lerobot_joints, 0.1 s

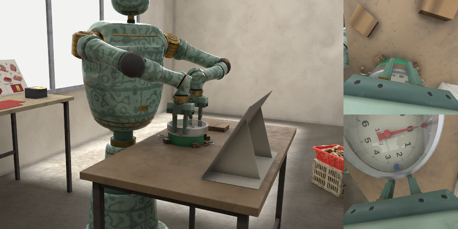R joints 87 5 -107 101 104 -92 16, 355 28 76, 1 -3 -100, 94 35 -1, 34. L joints 62 58 -88 140 92 -107 -133, 280 216 77, -1 3 -100, 94 35 0, 34. Torso joints 345. Base. Camera 1374 -1062 458, -68 70 -21, 71 70 2
{"right_j1.pos": 87.0, "right_j2.pos": 5.2, "right_j3.pos": -106.6, "right_j4.pos": 101.0, "right_j5.pos": 104.2, "right_j6.pos": -91.8, "right_j7.pos": 15.8, "right_grip.pos": 31, "left_j1.pos": 62.3, "left_j2.pos": 58.0, "left_j3.pos": -87.8, "left_j4.pos": 139.6, "left_j5.pos": 92.1, "left_j6.pos": -106.8, "left_j7.pos": -133.1, "left_grip.pos": 31, "t1.pos": 345.4, "forward.pos": 0.0, "left.pos": 0.0, "turn_left.pos": 0.0}

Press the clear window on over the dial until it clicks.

{"right_j1.pos": 85.8, "right_j2.pos": 4.3, "right_j3.pos": -106.6, "right_j4.pos": 100.2, "right_j5.pos": 102.9, "right_j6.pos": -90.5, "right_j7.pos": 16.4, "right_grip.pos": 31, "left_j1.pos": 60.9, "left_j2.pos": 57.1, "left_j3.pos": -87.7, "left_j4.pos": 138.8, "left_j5.pos": 89.8, "left_j6.pos": -105.1, "left_j7.pos": -134.3, "left_grip.pos": 31, "t1.pos": 345.5, "forward.pos": 0.1, "left.pos": 0.1, "turn_left.pos": 0.0}
